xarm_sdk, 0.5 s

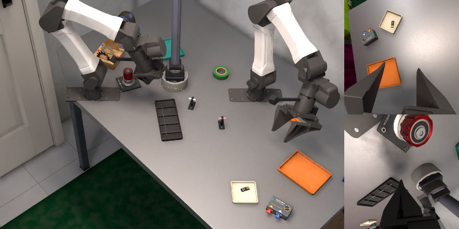R 67 -103 70, -9 39 -92, -94 27 21, 0. L 337 330 111, 43 -28 -86, -89 -29 -35, 75. Camera 1420 -70 1410, -67 3 -74, 2 100 3
right.set_servo_cartesian([67.1, -102.9, 69.6, 167.3, 20.3, -110.6])
right.set_gripper_position(0)
left.set_servo_cartesian([337.0, 330.0, 111.2, -157.7, -21.9, -80.5])
left.set_gripper_position(850)

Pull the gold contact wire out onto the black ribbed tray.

right.set_servo_cartesian([75.4, -92.3, 72.6, 166.4, 19.0, -119.8])
